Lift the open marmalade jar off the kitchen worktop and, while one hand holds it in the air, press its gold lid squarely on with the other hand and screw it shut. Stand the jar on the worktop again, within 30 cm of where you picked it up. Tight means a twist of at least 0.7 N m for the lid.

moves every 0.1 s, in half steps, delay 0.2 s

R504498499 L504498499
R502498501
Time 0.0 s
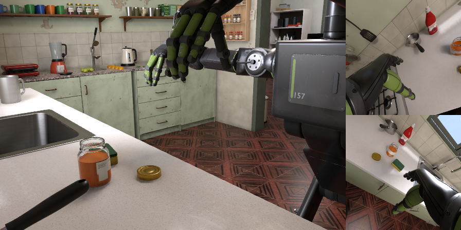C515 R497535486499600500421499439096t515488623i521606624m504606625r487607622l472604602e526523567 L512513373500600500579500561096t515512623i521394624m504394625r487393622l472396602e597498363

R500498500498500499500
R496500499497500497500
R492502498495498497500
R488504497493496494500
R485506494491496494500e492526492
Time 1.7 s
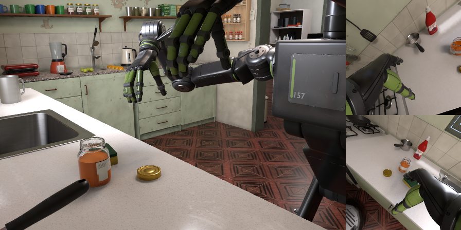C515 R483543460523595480445496417096t515488623i521606624m504606625r487607622l472604602e509544543 L512513373500600500579500561096t515512623i521394624m504394625r487393622l472396602e597498363

R507490413501474511500e467472429
R509486420503474513500e473470433
R511484426505476514500e477466432
R510482432506480516500e482460437
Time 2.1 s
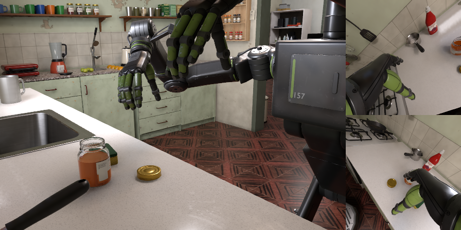C515 R483542441521597486464494407096t515488623i521606624m504606625r487607622l472604602e502538527 L512513373500600500579500561096t515512623i521394624m504394625r487393622l472396602e597498363

R510482439508482517500e487452449
R510482449508484517500e491454456
R507482458506488516500e494462461
R505484466507490514500e497466466 Le498502501
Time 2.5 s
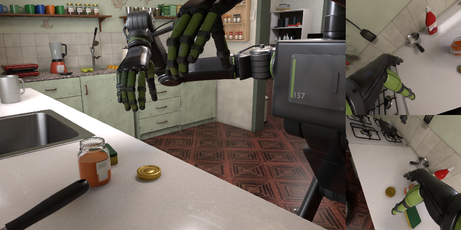C515 R484538427512599494479497402096t515488623i521606624m504606625r487607622l472604602e499528515 L512513373500600500579500561096t515512623i521394624m504394625r487393622l472396602e597498363

R505486474505492512500e499472473
R505490483504496509500e500480484 L502498501
R503492490502498507500
hold
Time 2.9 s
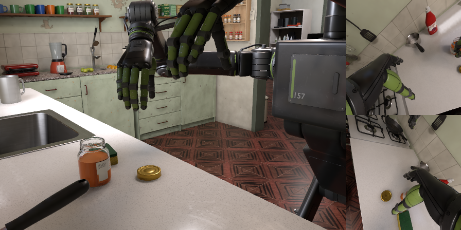C515 R484536421502600499487499401096t515488623i521606624m504606625r487607622l472604602e498522510 L512513373500600500579500561096t515512623i521394624m504394625r487393622l472396602e597498363

R502498499
hold
hold
hold
hold
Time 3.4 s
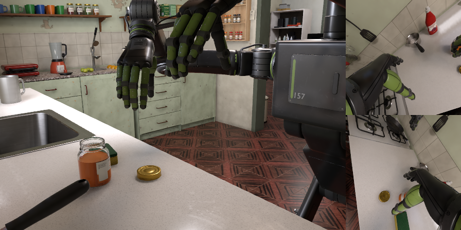C515 R484535420500600500487500401096t515488623i521606624m504606625r487607622l472604602e498521509 L512513373500600500579500561096t515512623i521394624m504394625r487393622l472396602e597498363

hold
R506496500
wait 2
R504496501
hold
R504498501500498500500t500505501i500495501m500494500r500494500l500496502 L504500501501500502500
R502506499500496500500t500512501i500488501m500488500r500488500l500491505 L502506501508498508500
R502514499500492500500t500508501i500493501m500488500r500489500 L500512500514496516500
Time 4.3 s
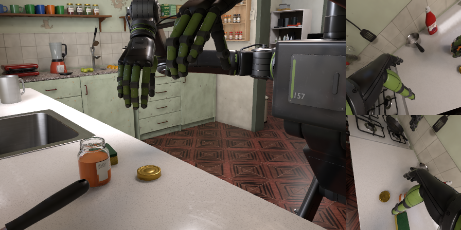C515 R485535420500600500488500401096t515489623i521604625m504605625r487605622l472603603e498521509 L512513373499600501579500561096t515512623i521394624m504394625r487393622l472396602e597499363

R503520497500490500500t500506500i500496500m500495500r500495500 L499518502519494522500
R503524497500488500500t500503500i500498500r500498500 L499522504521494522500
R503532497500488500500t500512501i500493501m500498500 L497528505521494522500
R502540499500488500500t500504500i500499500m500498500 L492532506521494522500
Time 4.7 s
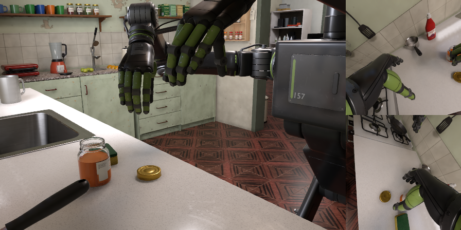C515 R484539419500600500495500400081t515499624i521595626m504595625r488595622l472595607e498524509 L511517374485598513577503564096t515512623i521394624m504394625r487393622l472396602e601506357

R502548499500486500500t500498500m500499500 L490538508521494522500
R502552499500486500500i500502499 L489544511522494525500
R502558499500486500500 L488552513524494525500e522562479
R502560499499486502500 L486556513524492527500e521564483
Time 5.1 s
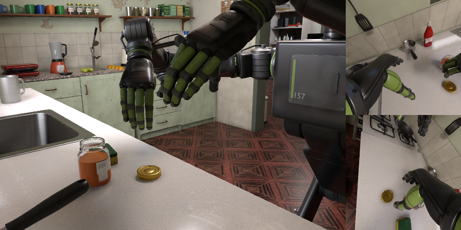C515 R484550419500600500505500400077t515501625i521593626m504593625r488594622l472595607e498530510 L507525376468591528573505568096t515512623i521394624m504394625r487393622l472396602e605517352

R502560499499488502500e501516502 L484560514524492527500e520568487
R502558501500488500500e502526501 L481566518526494528500e518574494
R502548501498488499500 L481564518526494528500
R504544501500490500500 L481564518524492527500
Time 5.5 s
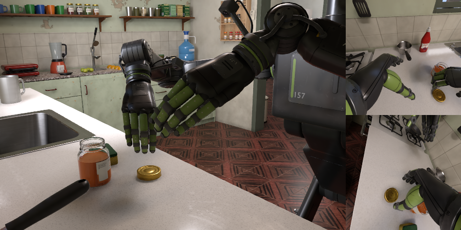C515 R484563418500600500515500401078t515500625i521593625m504593625r488594622l472595607e499535511 L502538380449576541568506573096t515512623i521394624m504394625r487393622l472396602e610532349

R502534501500492500500 L483562518524492525500
R502528501500492500500 L485560519524494525500
R504522501 L485556517522494525500
R504514499 L486550513520494524500
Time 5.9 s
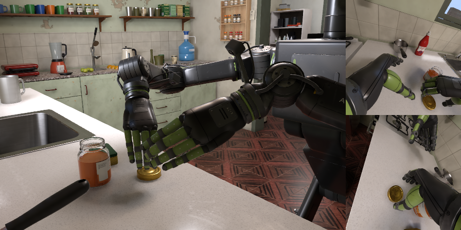C515 R484572418500600500522500402078t515500625i521593625m504593625r488594622l472595607e499540511 L497551384434556550563504578096t515512623i521394624m504394625r487393622l472396602e613549351

R502508501 L488544513520494524500
L491538512521494522500
L493532511519494522500e507562537
L494526509518494519500
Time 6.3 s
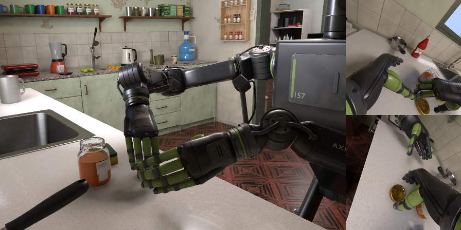C515 R484575418500600500522500403078t515500625i521593625m504593625r488594622l472595607e500541511 L494560387424535554559502581096t515512623i521394624m504394625r487393622l472396602e616566358

L494522507514496516500
L497518505510496511500
L499508504505498505500
hold
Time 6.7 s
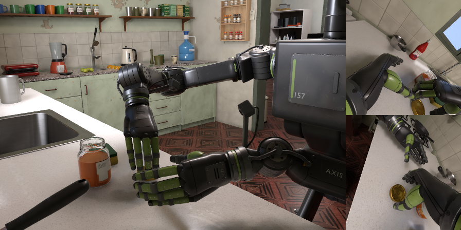C515 R484574418500600500522500402078t515500625i521593625m504593625r488594622l472595607e500541511 L492565388419520554556500583096t515512623i521394624m504394625r487393622l472396602e617576366

L502498499
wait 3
L504496501
hold
L504496499
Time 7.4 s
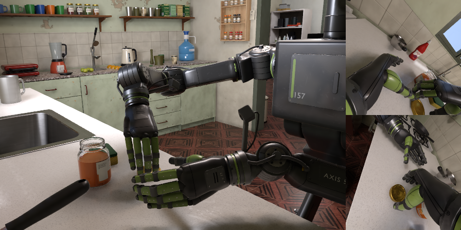C515 R484574418500600500522500402078t515500625i521593625m504593625r488594622l472595607e500541511 L492565388418519554556500583096t515512623i521394624m504394625r487393622l472396602e617577366

hold
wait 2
R502500501
R501504502
R501512502
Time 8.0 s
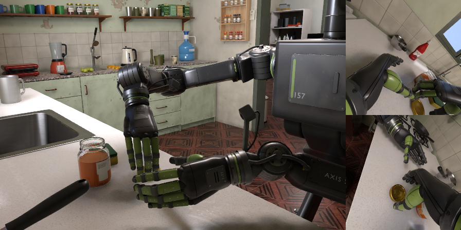C515 R484574418500600500522500402078t515500625i521593625m504593625r488594622l472595607e500541511 L492565388418519554555500583096t515512623i521394624m504394625r487393622l472396602e617577366

R502516501
R504516501
R504514501
R502512501
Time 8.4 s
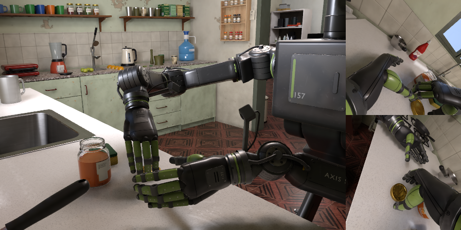C515 R484578419500600500522500402078t515500625i521593625m504593625r488594622l472595607e500542511 L492565388418519554555500583096t515512623i521394624m504394625r487393622l472396602e617577366

R502506501
hold
hold
Rt500504500i500493500m500494500r500494500l501496502
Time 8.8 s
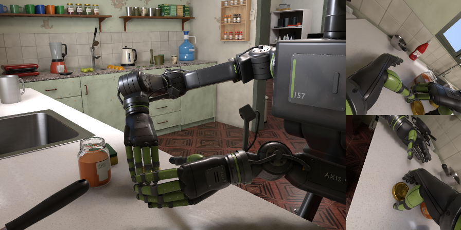C515 R484580419500600500522500402078t515500625i521593625m504593625r488594622l472595607e500543511 L492565388418519554555500583096t515512623i521394624m504394625r487393622l472396602e617577366

Rt500510500i500488500m500488500r500488500l501490502
Rt500510500r500489500l500489502
Rt500508500m500495500r500495500l500496500
Rt500502500i500498500m500498500r500498500
